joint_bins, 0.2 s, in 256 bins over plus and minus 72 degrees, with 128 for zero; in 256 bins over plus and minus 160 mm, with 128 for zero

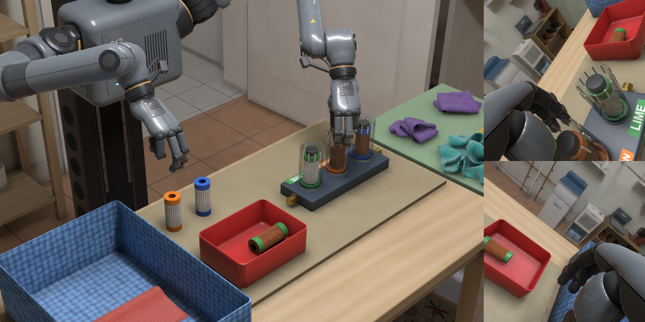R joints 62 85 -40 112 -103 77 -136, 536 -211 1077, 0 0 -100, 100 0 0, 49, tips 17 14 123, 26 79 125, 6 80 125, -13 40 67. L joints 116 86 -124 114 102 -30 10, 594 253 978, -1 0 -100, -84 54 1, 49, tips 19 -13 124, 26 -79 125, 6 -79 124, -13 -42 57. Torso joints 611. Base. Camera 1739 -1017 1990, -64 54 -54, 65 76 -1

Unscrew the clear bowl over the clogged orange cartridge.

128 128 128 128 128 128 128 130 128 128 128 128 128 128 128 128 128 128 128 128 126 130 127 136 89 123 181 91 128 128 128 128 128 128 128 128 128 128 128 128 128 128 128 128
